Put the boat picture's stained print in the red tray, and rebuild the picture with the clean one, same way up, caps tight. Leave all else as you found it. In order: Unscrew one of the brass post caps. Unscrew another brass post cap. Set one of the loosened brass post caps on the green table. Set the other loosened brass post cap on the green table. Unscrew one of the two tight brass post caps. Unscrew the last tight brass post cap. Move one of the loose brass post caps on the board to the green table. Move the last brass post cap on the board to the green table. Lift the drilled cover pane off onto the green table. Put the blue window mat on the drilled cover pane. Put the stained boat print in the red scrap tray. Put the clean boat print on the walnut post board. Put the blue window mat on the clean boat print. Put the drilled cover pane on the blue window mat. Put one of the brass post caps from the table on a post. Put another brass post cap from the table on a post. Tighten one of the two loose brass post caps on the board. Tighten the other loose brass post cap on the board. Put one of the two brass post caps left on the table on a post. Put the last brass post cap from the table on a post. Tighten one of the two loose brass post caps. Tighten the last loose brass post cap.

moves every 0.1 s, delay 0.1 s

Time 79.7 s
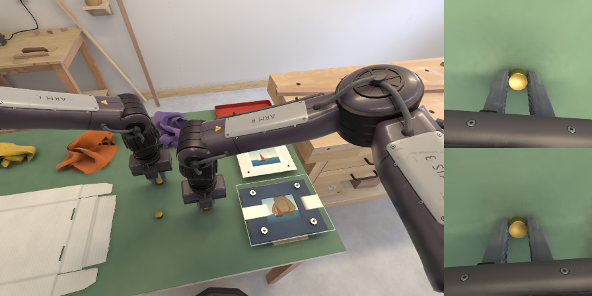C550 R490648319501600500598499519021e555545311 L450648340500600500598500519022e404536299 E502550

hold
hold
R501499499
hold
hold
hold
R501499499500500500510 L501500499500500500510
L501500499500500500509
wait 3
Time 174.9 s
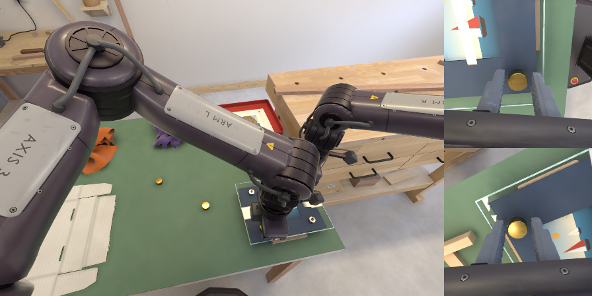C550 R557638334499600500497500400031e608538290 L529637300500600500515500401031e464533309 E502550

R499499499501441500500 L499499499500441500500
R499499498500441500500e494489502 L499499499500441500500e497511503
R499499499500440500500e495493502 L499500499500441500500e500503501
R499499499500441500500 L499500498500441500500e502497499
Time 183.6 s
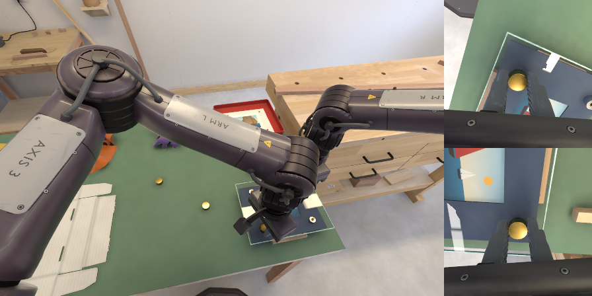C550 R558638334500600500476500597021e606533291 L529638300500600500460500592021e462539311 E502550

R499499499500559500500 L499499499500559500500e507482494
R499499499500559500500e501509501 L499499499500559500500
R499499498500559500500 L499499499500559500500
R499499498500559500500 L499499499500559500500
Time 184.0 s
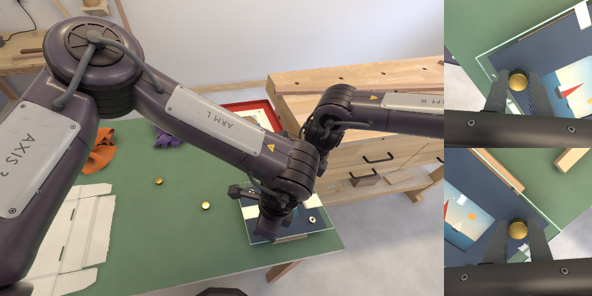C550 R558638335500600500561500580021e608538290 L529638300500600500546500589021e465531308 E502550

R499499498500559500500 L499499499500559500500e510481490
R499499498500560500500 L499499499500559500500
R499499498499560500500e499506502 L499499499500560500500e507490493
R499499498499559500500e497498502 L499499498500560500500e503498498
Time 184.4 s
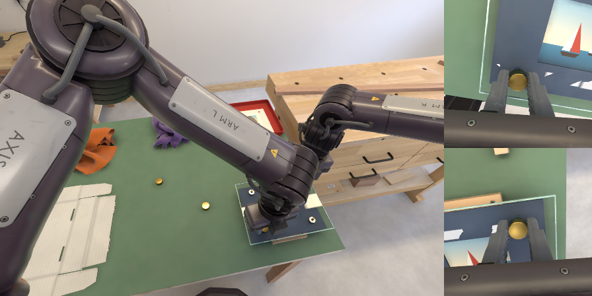C550 R558638335500600500600500502021e610543289 L529638300500600500598500520021e469523304 E502550

R499499498500559500500 L499499498500559500500e500503501
R499499498500559500500e499503501 L499499498500559500500e499504502
R499499498500559500500e497498502 L499499499500559500500e500503501
R498499498500560500500 L499499499500559500500e499503502
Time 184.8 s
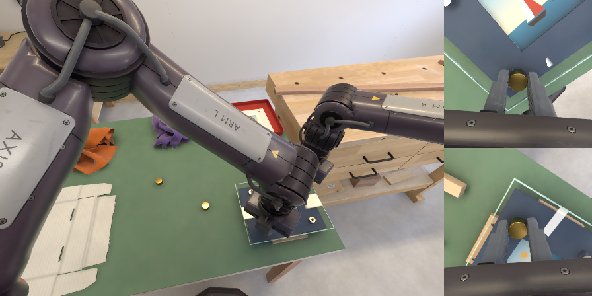C550 R558638334500600500564500424021e610543289 L529638300500600500577500436021e469522304 E502550

R498499498500559500500e499503502 L499499499500559500500e502499499
R498499499500559500500e498498502 L499499499500560500500e503498498
R499499499500560500500 L499499499500560500500e500500500
R499499499500560500500e499503501 L499499498500560500500e500500500
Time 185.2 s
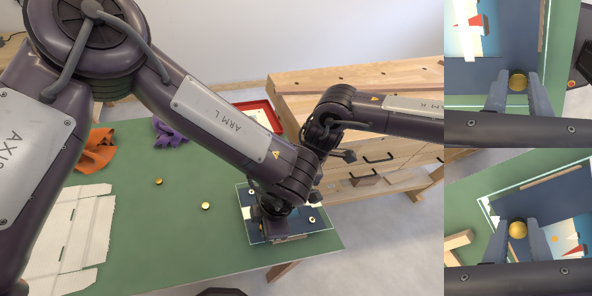C550 R557638334500600500481500402022e609542290 L528638300499600500498500400022e469522304 E502550

R499499498500560500500e498499501 L499500497499560500500e501501500
R499499498500561500500 L499500497499561500500e500502501
R498499497500560501500 L499500498500561500500
R498499497500556501500 L499500498500556500500
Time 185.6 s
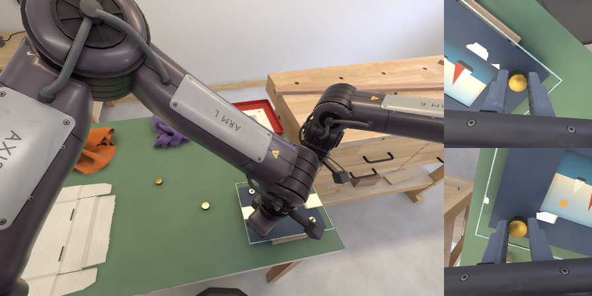C550 R558638335500600500412501453022e609542290 L529638300500600500421500439022e469522304 E502550

R498499498499536501500e498504502 L499499499500535500500
L499499500500513500500
R497499500500503500500
hold
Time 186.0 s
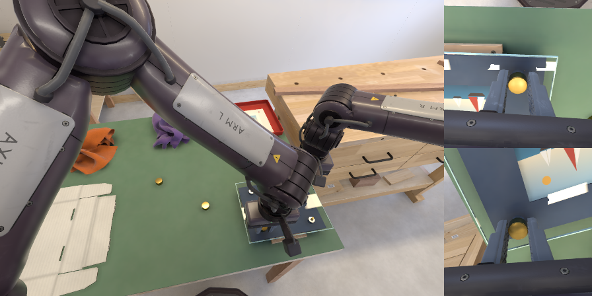C550 R558638335500600499400500505022e610545290 L528638300499600500401499488022e472518302 E502550

hold
R499499499500500500500
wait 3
R499499499500500500510 L499499501500500500510
R499499499500500500509
hold
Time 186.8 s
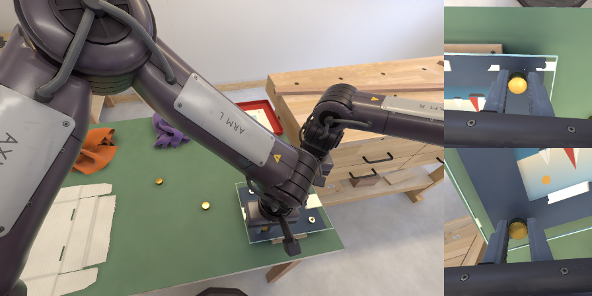C550 R558638335500600499400500506022e610545290 L528638300499600499401499488022e472518302 E502550

L499499500
R499499499500498500500 L499499499501498500500
R498499499500480500500 L499499498501480499500e491516511
R498499499500457500500 L499500498500458499500
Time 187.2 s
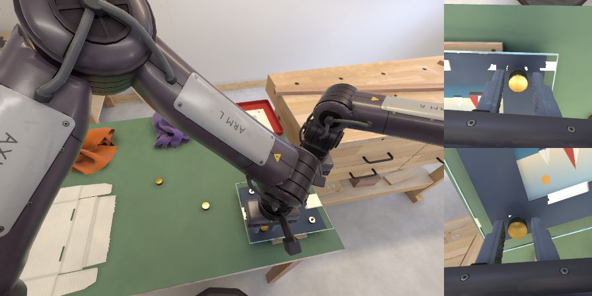C550 R558638334500600499400500505031e610545290 L529638300499600500401499487032e472518301 E502550

R498499500501445500500 L498500500500446500500
R499499500501443500500e496490502 L499499500500443500500
R500499499500443500500 L500499499500442500500
R499498499500442500500 L499500499500442500500
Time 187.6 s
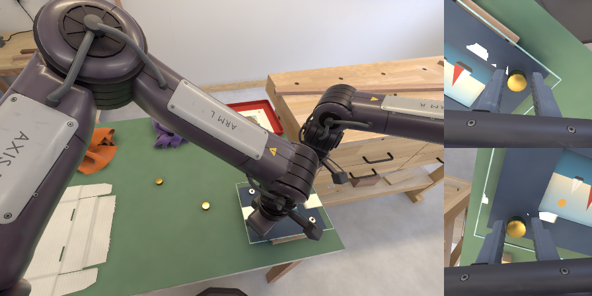C550 R558638334500600500423500436031e609541290 L529638300500600500435500424032e467527307 E502550

R499499499500442500500 L499500499500442500500
R499500499500444500469e495491503 L499499499501444500468e496515505
R499499499500462500500 L499499499501462500500
R499498499501485500500 L499500498500485500500e500499500
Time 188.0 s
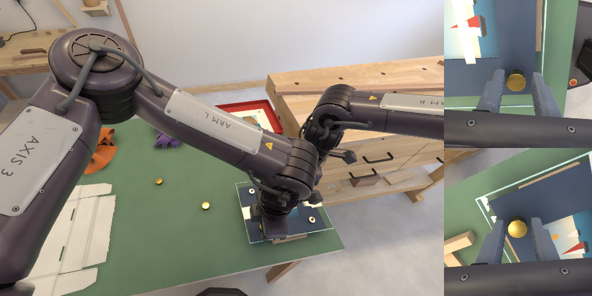C550 R558638335500600499498499400031e608538290 L529638300500600500516500401032e463535310 E502550

hold
R499499498500500500500 L500499498
hold
R499499499500501500500 L500499499500502500500
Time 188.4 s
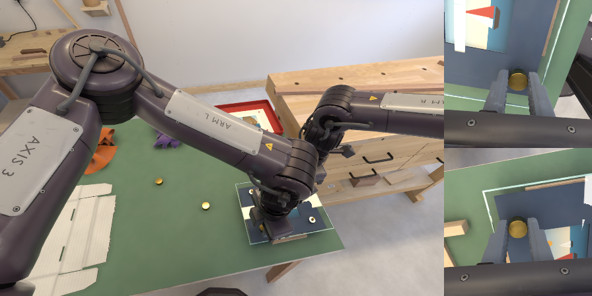C550 R558638334500600500512500401022e608537290 L528638300500600500529500404022e463535310 E502550

R499499499500519500500 L500499499500520500500
R499499499500543500500 L500499499500543500500
R500499499500556500500e500507501 L499499498500555500500
R499499499500558500500 L499499498500558499500
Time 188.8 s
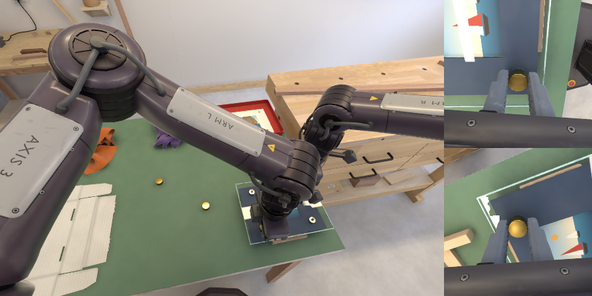C550 R558638334500600500482500402022e609539290 L529638300499600500499500400022e465532309 E502550

R499499498499558500500 L499499498500559500500
R499499498499559500500 L498499498500559500500
R499500497500559500500e500508501 L498499498500559500500e506489494
R498500497500557500500 L498499498500557500500e504493496
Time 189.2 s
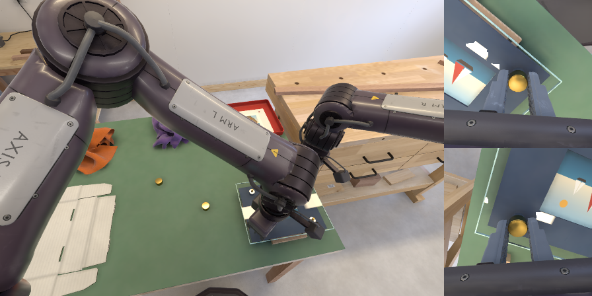C550 R558638335500600500413500451022e610543289 L529638300500600500423500436022e468524305 E502550

R497500498500539500500 L498499499499539500500
R497499499500517500500 L499499500500516500500
hold
R497499499500500501500 L500499500500501500500
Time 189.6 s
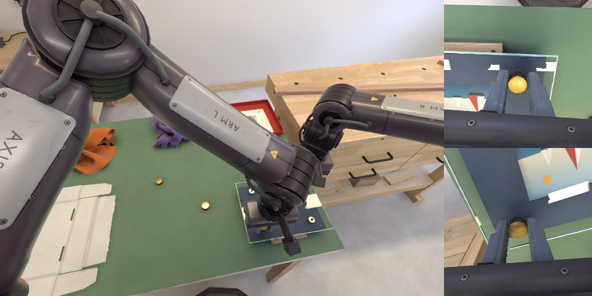C550 R558638335501600500400501505022e610544290 L528638300500600500401500487022e469522304 E502550

hold
hold
L500499500501505500500
L500499500501510500500
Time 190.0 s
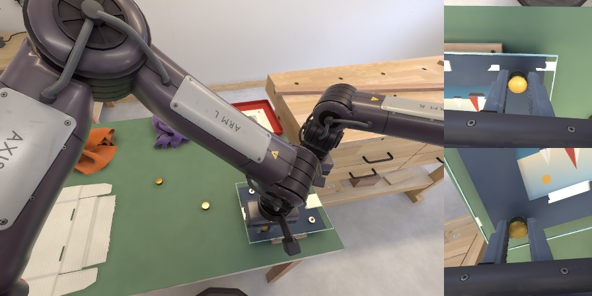C550 R558638335501600500400501506022e610545290 L528638300500600500401499488022e469522304 E502550

L500499499500511499500
L500499499500511499500
L500499500500509499500
L500499500500506500500
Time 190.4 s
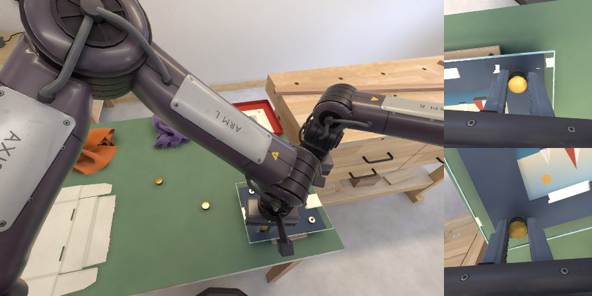C550 R558638335501600500400501506022e610545290 L528638300500600500400500503022e470521303 E502550

L500499500500505500500
L500499499500504499500
L500499499501504499500
L500499499501505499500
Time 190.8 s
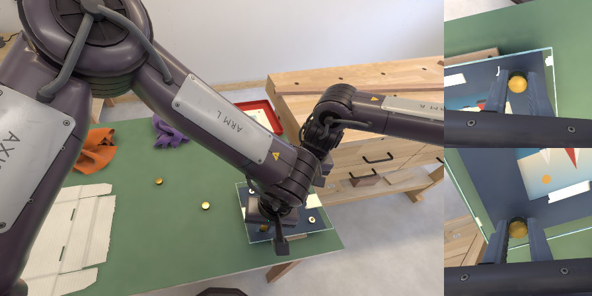C550 R558638335501600500400501506022e610545290 L528638300499600499401500510021e470520303 E502550

L500499499500508500500
L500499500500510500500
L500499499500512499500
L500499499500512499500
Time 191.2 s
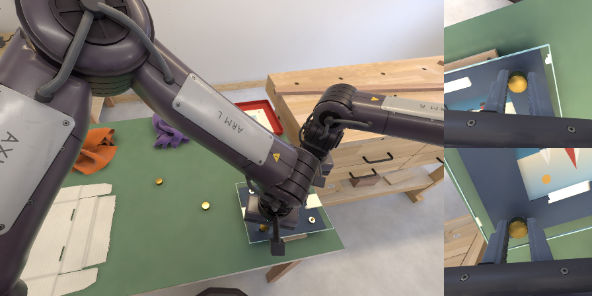C550 R558638335501600500400501506022e610545290 L528638300499600500402499520022e471519302 E502550

L500499499500508500500
hold
hold
R499499499500500500500
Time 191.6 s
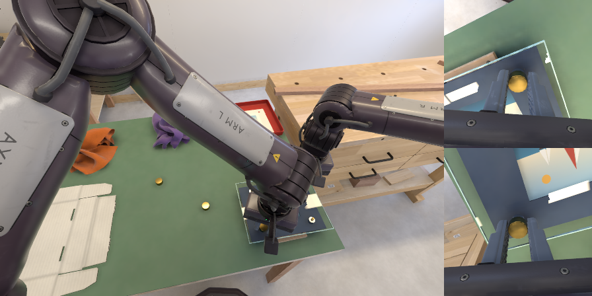C550 R558638334501600500400501506022e610545290 L528638300499600500405499531022e472518301 E502550

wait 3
R499499499500500500510 L500499499500501499510
R499499499500500500509
hold
L500500499
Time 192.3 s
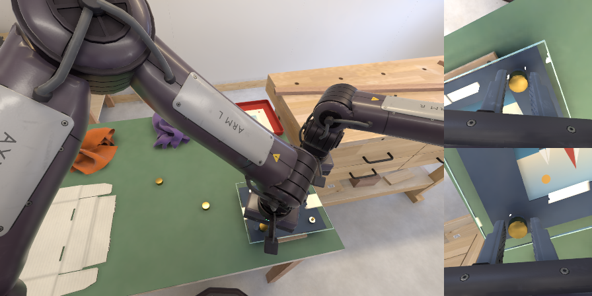C550 R558638335501600500400501506032e610545290 L529638300500600500405500531031e472518301 E502550

R499499499 L499500499
R497495499500498500500 L497495500500498500500
R495490498500495501509e496492502 L494490501500495500508
R489487496500485501500e494481503 L484487505500484500500
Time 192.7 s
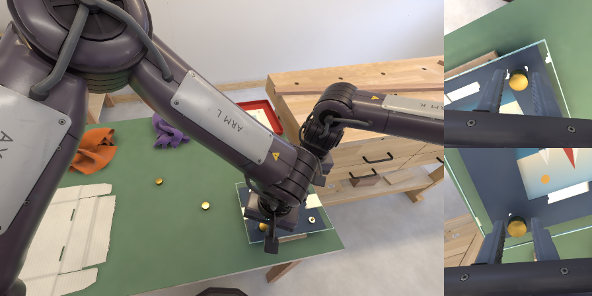C550 R557637334500600500400500504031e610544290 L528637301500600500404500529038e471518301 E502550

R484485495500473500500e490479506 L473486510500471500500
R477488494500463499500e486486510 L463488515501460500500
R473493493500455500500e484489511 L455493518500452500500
R472496492500451500500 L452496520500448500500
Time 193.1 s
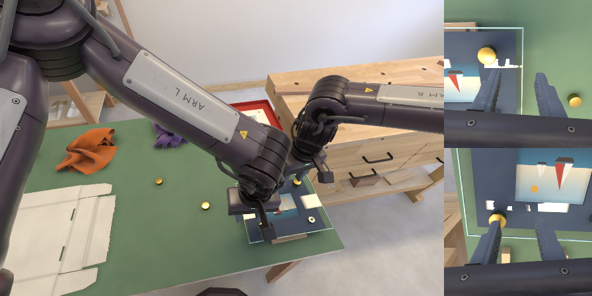C550 R550632333500600500408500460040e606537292 L516632306500600500402500482040e459515304 E502550

R473496492500451500500 L452497520500447500500
R473496490500451500500 L453496520500447500500
R472495491500451500500e480489511 L453496519500447500500
R470496492500451500500e476488512 L454497520500447500500
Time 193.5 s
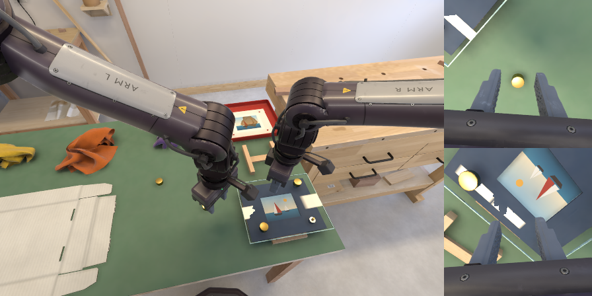C550 R537630329500600500469500405040e597531297 L492630316500600500454500411040e431519305 E502550

R468498492500451500500e474490512 L456498520500447500500
R464500492500451500500e472497514 L460500520500447501500
R461501492500451500500e467500515 L464501520500447501500
R460502492500451500500e463497513 L467502520500447500500
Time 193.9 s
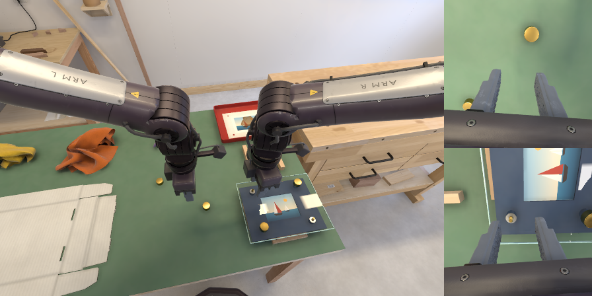C550 R524630326500600500533499406040e588529302 L477630324500600500523500403040e418522303 E502550

R459503492500451501500e460493510 L468503519501447500500
R458503492500451501500e458494508 L468503519501447501500
R458503492500451500500 L468502519500447500500
R460504492500452500500 L469504518500449500500e485511494
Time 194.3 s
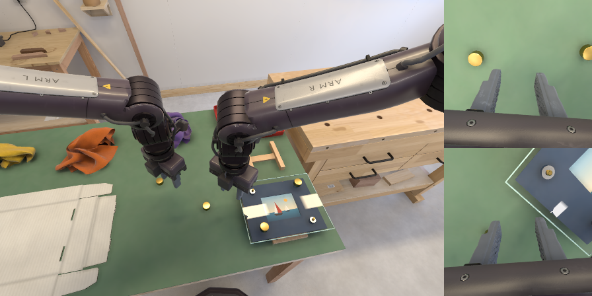C550 R506632322500600499588499453040e571526306 L462632333500600500586500449040e407527299 E502550

R462505493500455501500 L472505518500452500500e490509496
R471510494501464501500 L478511514500462501500
R481516496501475501500 L486515509500474501500
R491516497500487501500 L494515504501486501500
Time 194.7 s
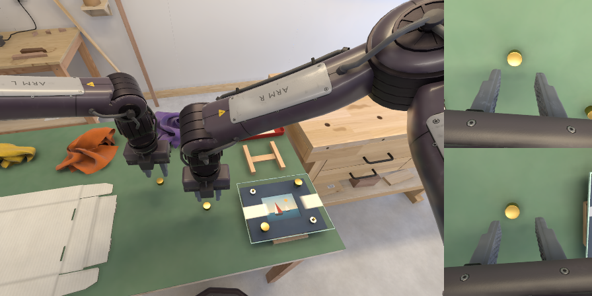C550 R491636320501600500599499512040e555525307 L451636340500600499599500511040e402533296 E502550

R498512499 L499512501501495500500
R501507499 L501507499
hold
hold
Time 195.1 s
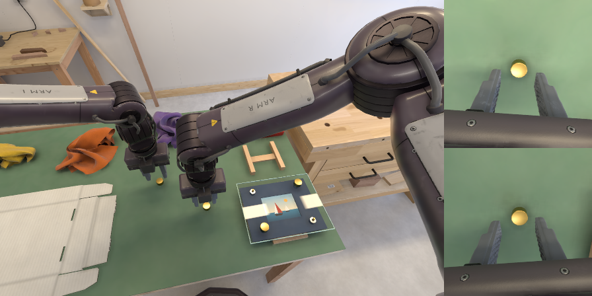C550 R489641320500600500598500519040e551529307 L450641340500600500598500520040e401536296 E502550

hold
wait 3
R502499499 L502498499
hold
R502499499 L502499499
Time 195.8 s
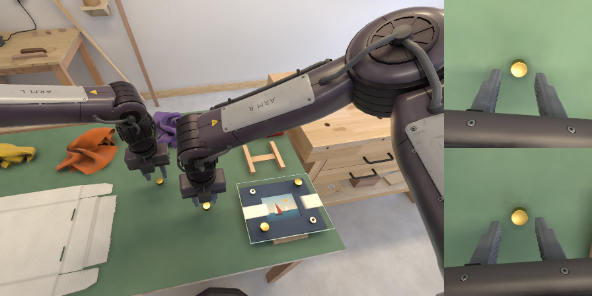C550 R490640320500600500598500519040e551529307 L450640340500600500598500520040e401536297 E502550

hold
hold
R501502499 L501502499
R501505499 L501505499
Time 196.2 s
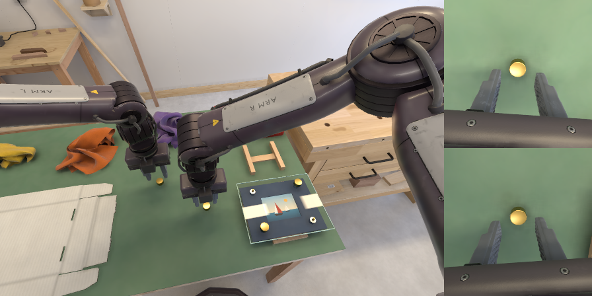C550 R490641320500600500598500519040e551529307 L450641341500600500598500519040e401536297 E502550

R501510499 L501509499
R502513500 L501511500
R502513499 L501512500
R501511499 L500511499
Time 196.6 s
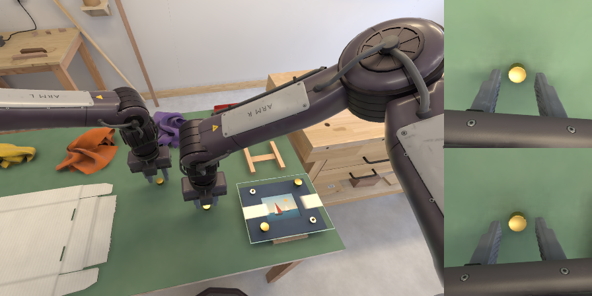C550 R490645320500600500598500519040e550531308 L450645341500600500598500519040e402538298 E502550

R501507499 L500508499
R501504499 L501504499
L501501499
hold
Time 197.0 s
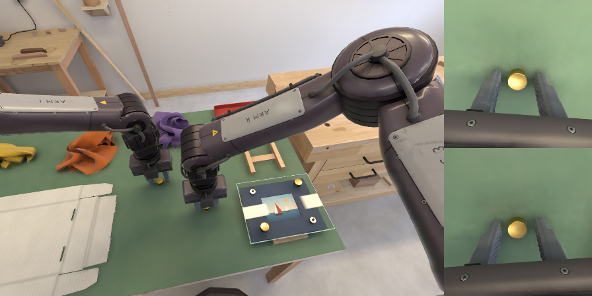C550 R490648320500600500598500519040e550534308 L450648341500600500598500519040e403540299 E502550

R501499499500499500460 L500499499500500501460
hold
L501499499
hold
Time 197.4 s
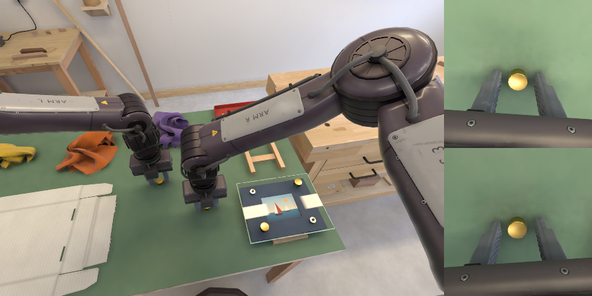C550 R490648320500600500598500520040e549534308 L450648341499600500598501519031e403540299 E502550

hold
hold
hold
hold
R501492499 L501492499
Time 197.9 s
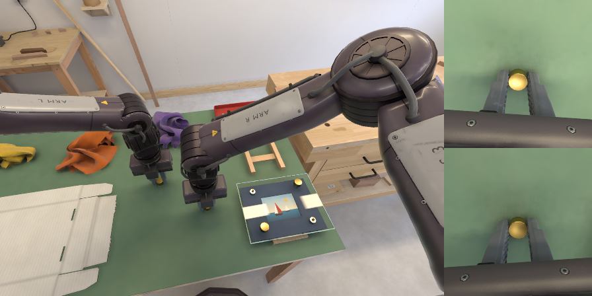C550 R490648320500600500598500520021e549534308 L450648341499600500598501519022e403540299 E502550

R501483499 L502482499500499500500
R505471498501497500500 L505471498500496500500
R511465497501492500500e512473493 L511465496500490500500e502485498
R524469495500482500500e520470491 L524469494500478500500e510488504
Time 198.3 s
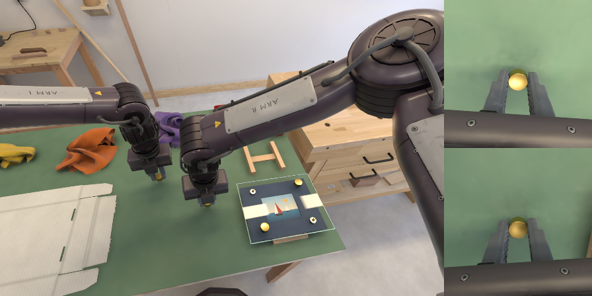C550 R492639319500600501597500523021e552529307 L452640340500600500597500524022e402537297 E502550

R537478492499471500500 L538478492500465500500
R549487491499462500500 L548487491500455500500
R555493490500458500500 L554492490500449500500
R556495489500456500500e543486485 L556495489500446500500e537509521
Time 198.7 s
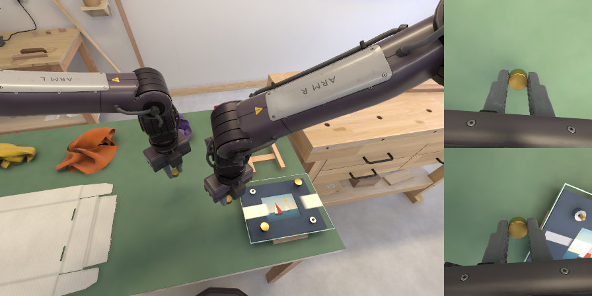C550 R509631317500600500576500565021e564517303 L469631338500600500569500572022e408535301 E502550

R555494489500455500500e553501486 L556495488500446500500e541508519
R554494489500456499500e561515485 L555495488500447500500e544501516
R555496489500456499500e562521480 L554495488500447499500e547492511
R555496489500456499500e561525473 L554495489500447499500e550487507
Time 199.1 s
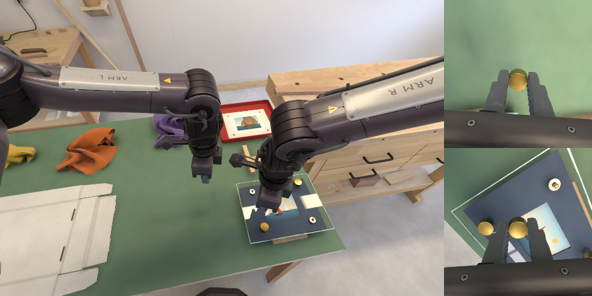C550 R532629313500600500520500598021e588515296 L493629333500600500496500600022e425537309 E502550

R554495489500456499500e559528466 L554495489500447500500e552488504
R552496489500457499500e549521462 L551495489500449500500e550494501
R548496490500461499500e537511461 L547496490500453500500e545498499
R534497493500471499500e523505471 L533497493500465499500e533502498
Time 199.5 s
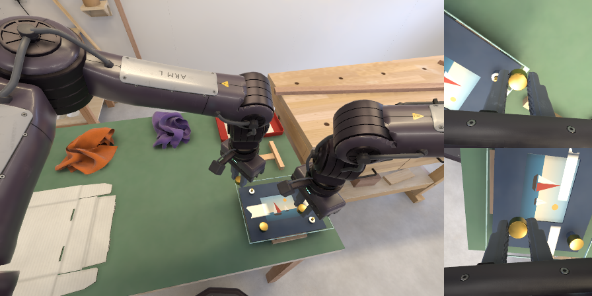C550 R555627308500600500457500590021e612526281 L515627329499600500427500569022e446532312 E502550

R519498496499481499500 L519498496501478499500
R508498498499491499500 L507499498500489499500
R501498500500497500500
hold
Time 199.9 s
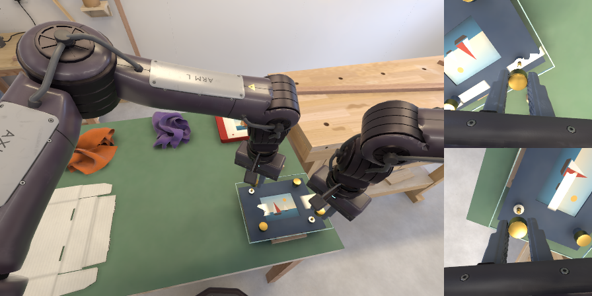C550 R563627307500600500436500577021e620527272 L524627328500600499411500545022e455533311 E502550

L499499499501500500500
hold
hold
hold
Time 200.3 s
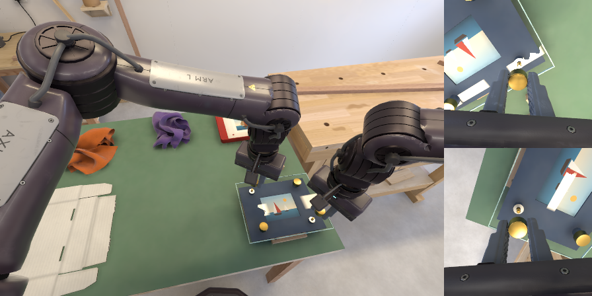C550 R563627307500600500436500577021e620528271 L524627328500600500411500545022e455533311 E502550

hold
R498499499 L498499499
R497499499 L497499499
L497499499
hold
